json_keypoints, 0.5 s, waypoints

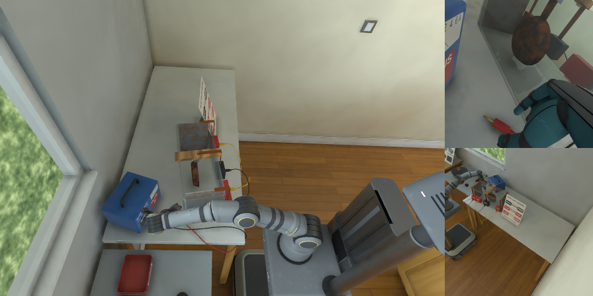R 579 -122 868, 19 -18 -97, -68 -74 0, 20, tips 13 16 105, 13 62 106, 5 36 62. Base. Camera 435 379 1906, -6 -65 -76, -100 1 7
{"arm": {"points": [556.4, -101.0, 984.1, 592.7, -107.3, 868.2, 565.5, -136.9, 868.2], "thumb": [12.5, 16.2, 104.8], "index": [13.0, 61.8, 105.6], "middle": [5.2, 36.2, 62.3]}, "base": [0.0, 0.0, 0.000]}

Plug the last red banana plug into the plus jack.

{"arm": {"points": [551.3, -105.4, 944.4, 590.1, -109.0, 829.2, 562.9, -138.5, 827.9], "thumb": [13.2, 15.8, 104.5], "index": [12.9, 62.2, 105.8], "middle": [5.2, 36.1, 62.4]}, "base": [0.2, 0.1, 0.000]}
